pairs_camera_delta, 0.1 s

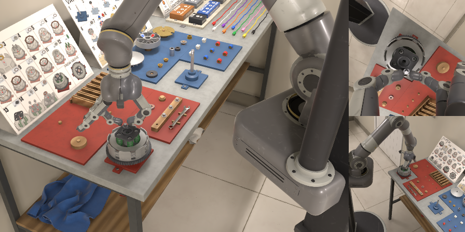R -145 22 1191, 0 79 62, -100 1 -2, 11, tips 0 -19 158, 30 123 159, 0 16 160, -30 113 166. Base. Camera 862, 1 -79 -61

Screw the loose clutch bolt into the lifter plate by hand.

position x=+0 y=+0 z=-1 rotation rx=+0.2 ry=-20.9 rz=-16.3 grip=+1 thumb thumb_x=+0 thumb_y=+0 thumb_z=+0 index index_x=+0 index_y=+3 index_z=-3 middle middle_x=+0 middle_y=+0 middle_z=+0 ring ring_x=+0 ring_y=+6 ring_z=-5 | base forward=+0 left=+0 turn_left=+0.0
